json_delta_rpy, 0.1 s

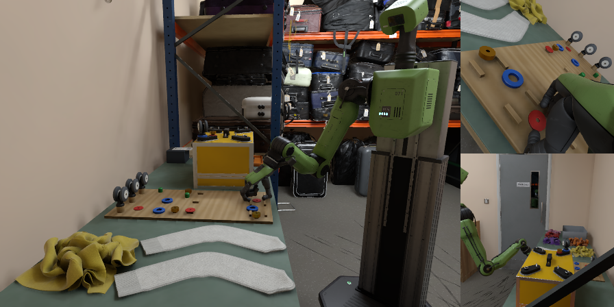R 528 -279 6, 0 0 -100, 90 -43 0, 26, tips 16 18 106, 16 76 107, 6 44 74, -10 41 66. Base. Camera 1240 396 391, -64 -74 -20, -75 66 0

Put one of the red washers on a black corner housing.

{"arm": {"grip": 0.21}}
